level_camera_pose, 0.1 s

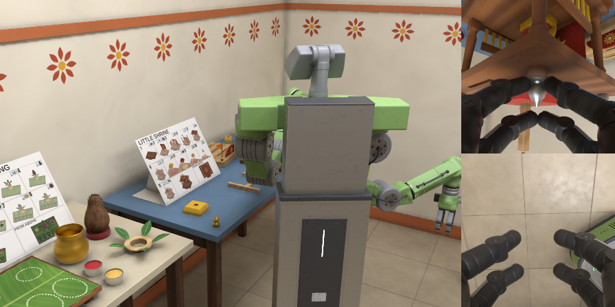R 839 920 1673, 0 100 0, -52 0 -85, 30, tips 19 -23 147, 18 23 147, -18 23 146, -18 -23 146. L 236 640 2235, -18 61 77, -97 1 -24, 10, tips 19 12 146, 18 -14 146, -18 -7 144, -18 7 144. Base. Camera 895, 0 34 94, 100 0 0
R710730668500600500448500415030t500500500i500500500m500500500r500500500 L559660809482561577403501476010t500500500i500500500m500500500r500500500 B500500500

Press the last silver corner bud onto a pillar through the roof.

Ri500501500 L559660809482560578403501476000t500493497i500510496m500506498r500494498
